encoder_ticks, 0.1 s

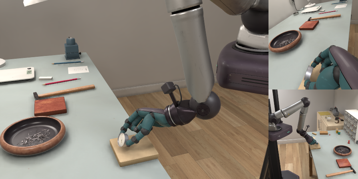R joints -53 66 17 122 57 -76 60, 345 325 53, 49 59 -64, 77 -64 0, 21, tips 15 22 124, 15 71 126, 6 44 66, -10 42 59, -21 40 54. Torso joints 714. Camera 55 882 481, 39 -82 -41, -90 -43 0
1444,2804,2243,3431,2691,1181,2730,21,15,22,124,15,71,126,6,44,66,-10,42,59,-21,40,54,714

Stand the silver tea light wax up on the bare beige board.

1443,2808,2242,3428,2689,1181,2730,6,15,28,123,16,65,125,6,45,66,-10,41,60,-21,40,55,714
